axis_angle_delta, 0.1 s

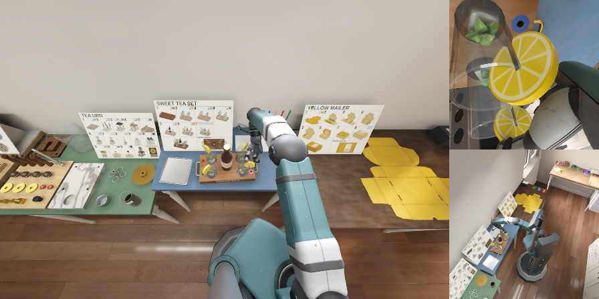R 325 368 128, -91 -37 -18, 36 -51 -78, 35, tips 15 8 125, 15 72 126, 7 44 71. Base. Head 44 57. Camera -10 222 792, 38 38 -84, 70 -71 0

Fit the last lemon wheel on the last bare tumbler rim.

position: 0.0 0.0 0.0; gripper: 3.2; thumb: 0.0 0.1 0.0; index: 0.0 -0.3 0.0; middle: 0.0 0.0 0.1
base: 0.0 0.0 0.0
